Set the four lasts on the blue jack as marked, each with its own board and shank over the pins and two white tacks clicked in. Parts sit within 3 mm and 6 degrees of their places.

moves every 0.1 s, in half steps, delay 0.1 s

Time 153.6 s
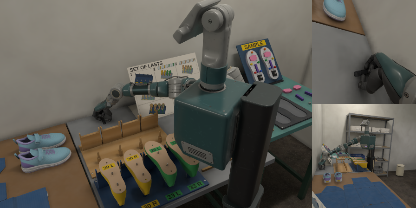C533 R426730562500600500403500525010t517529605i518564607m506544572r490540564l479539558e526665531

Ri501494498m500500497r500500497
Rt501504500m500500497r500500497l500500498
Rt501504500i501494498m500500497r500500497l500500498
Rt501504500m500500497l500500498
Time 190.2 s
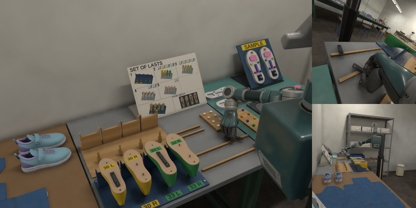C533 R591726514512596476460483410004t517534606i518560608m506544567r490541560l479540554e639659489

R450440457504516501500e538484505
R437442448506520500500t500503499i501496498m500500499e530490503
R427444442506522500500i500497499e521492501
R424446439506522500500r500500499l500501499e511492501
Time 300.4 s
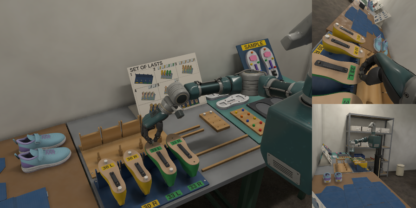C533 R494691473498600499402498482004t515537624i524557625m506555625r490542556l478542551e598645504

R499506496
R501506496
R501508498
R501508498e498500499
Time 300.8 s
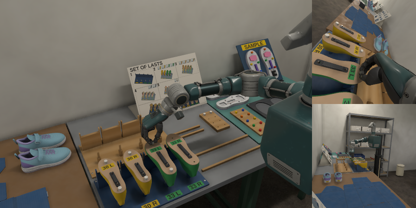C533 R494692473498600499402498482004t515537624i524557625m506555625r490542556l478542551e598646504

R500510498e498498499
R500508498
hold
hold
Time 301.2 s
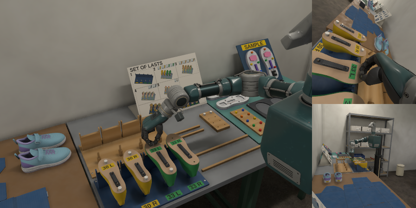C533 R494694473498600499402498482004t515537624i524557625m506555625r490542556l478542551e598646504

R499500496
R497500495
R497500495i498492497m500495497r499501500
R497500495t501508498i498494498m500496498r500501500
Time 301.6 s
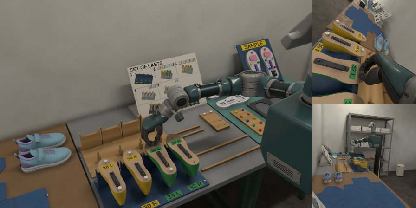C533 R494694473498600499402498482004t514537624i524557625m506555625r490542556l478542551e598646504

Rt500503499i500498499m500499499
Rt500500499i500501500m500501500r500499500
Rt500499500i500502500m500502500
Rt500499500i500502500m500502500
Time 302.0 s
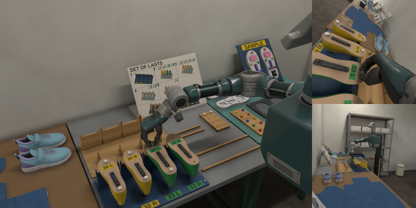C533 R493694473498600499402498482006t514535624i524557625m506555625r490543556l478542551e597646503

Rt500498500i500503500m500503500
Rt500497500i500503500m500504500
Ri500502500
R500500498
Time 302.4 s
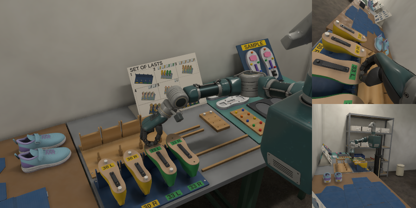C533 R493694473498600499402498482012t514533624i524561625m506559625r490542556l478542551e597646503

hold
R500496498t501499500
R495482497501500498500
R489468497503500495500t501500500m500501500r500500502l500499502
R491474496r500499503l500499503
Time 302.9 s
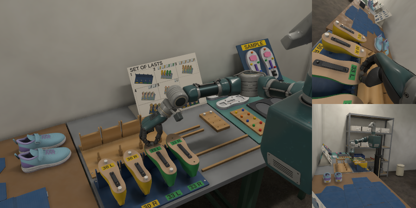C533 R493693473499600499402499482015t515531624i524561625m506561625r490542556l478542551e596645503

Rr500499507l501498506
Rr500499506l500500504
Rt500503500i500498500m501498500r500500506l501499506
Rt500505500i500496500m501496500
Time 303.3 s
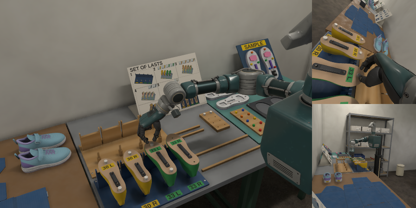C533 R492690473500600500402500482015t515531624i524561625m506561625r490540563l478540556e594643503

Rt500505500m500496500r500500502
Rt500505500i500496500m500495500
Rt500505500i500496500m500495500
Rt500505500i500496500m500495500
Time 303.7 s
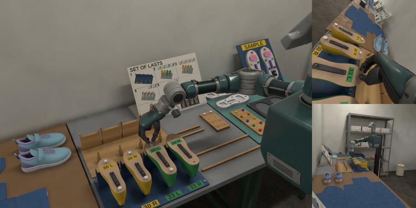C533 R492690473500600500402500482005t515537624i524557625m506557625r490540566l479539560e594643503

Rt500505500i500495500m500495500
R500502498t500502500i500499500m500499500
R500504498t500506498i499498499m500497499r500500499l500500499
R501506498t501511496i499496498m499495497r500500497l500500497
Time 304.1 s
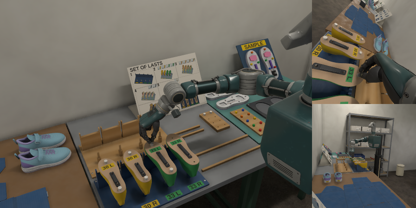C533 R492690473500600500402500482000t515541625i524553625m507552626r490540566l479539560e594643503

R501508498t501512495i499495498m499494497l501500497
R501512498t500504499i500498500m500498499r500500497
R501514498t500503499r500500497l501500497
R504516499t500504499i499498499m500497499
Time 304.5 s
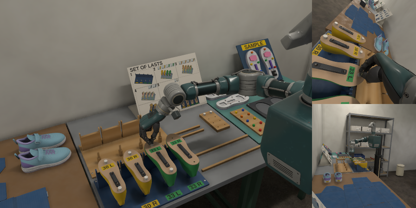C533 R492692473500600500402500482000t515544624i524552625m506551625r490540563l479539557e595644503

R504522499t501509497i498495498m499495498r500501498l500501498
R502522500t501510496m499494497r500501498l500501498
Rr500501497
Rl500501498
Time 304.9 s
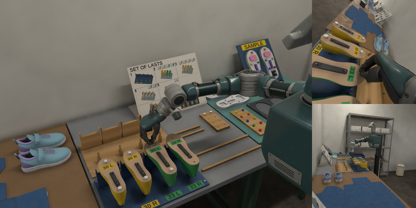C533 R492692473499600500402499482000t515545623i524553625m506552625r490541560l479540554e595645502

Rt501508497m499495498r499501498
Ri499495498r499501498l500501498
hold
R501510498m500496498r500501499l500501499
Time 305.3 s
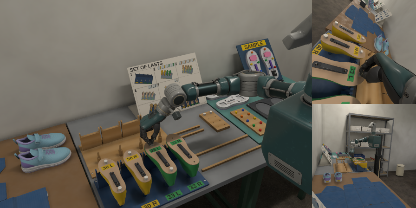C533 R492692473500600500402500482000t515545623i524553625m505551625r490542557l479541552e595645502

R501486498r500501499
R507464504t501507497i499496499m500497498
R522458521500502502500t500500498i500501499m500502499r500499502l501499502
R541472539500504502500t500490500i501509500m500510500r500499504l501499503e542482528
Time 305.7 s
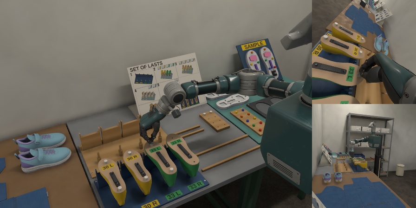C533 R492689473501600500402501482000t515545623i524552625m505551625r490543556l478542551e595643503

R557492562500506500500t500484501i502512501m500513501r500498508l501498507
R565504574500506500500i500510501m501511501l501498506
R568514578500506498500t500492501m501505501l500499504
R568518578500506498500t500498500r500500502l500500502
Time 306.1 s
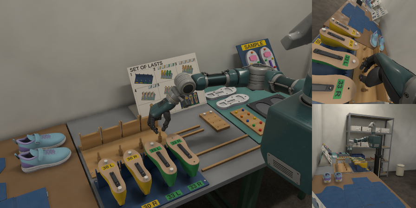C533 R504686486500600500401500486017t515531624i525563626m505563625r490540563l479540557e608641510

R568520578500508500500r500500502
R568522578502508500500i500499500m500499500l500500501e572506514
R567524576502506500500e569502511
R567526576500506498500t500500501e566508506
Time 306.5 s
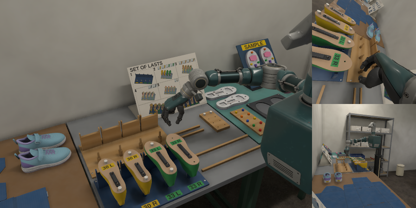C533 R519691504500600500400500492020t515529624i524564626m506564626r490540566l479539559e625643514

R567526576500506498500e563508502
R565524576500506500500e560504501
R567526576500508500500
R567528576502508500500
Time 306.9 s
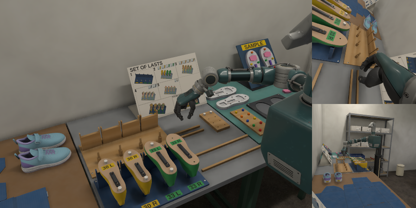C533 R533696521500600500400500496020t515529625i524563626m506564626r490540566l479539560e639644515

R565528574502506500500
R565528576500506500500
R567528576500506500500
R567528576500506500500
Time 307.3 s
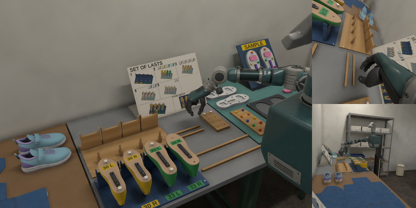C533 R548703539500600500400500501020t515529625i524563626m506564626r490540566l479539560e650647514

R565528574501508498500e519504495
R565528574501508498500e512504497
R562528571500506500500e503510497
R555526562500506500500
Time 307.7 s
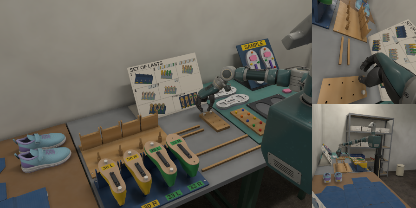C533 R563709556501600500400501507019t515529625i524563626m506564626r490540566l479539560e655648512

R543518545
R525510526502502500500
R511504510
hold
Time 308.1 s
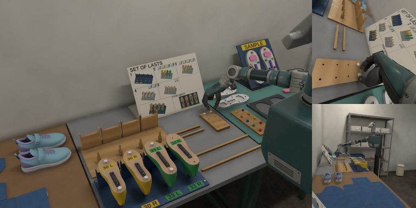C533 R572714567501600500400501509019t515529625i524563626m506564626r490540566l479539560e655650512

R500498498
hold
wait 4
R499496496
hold
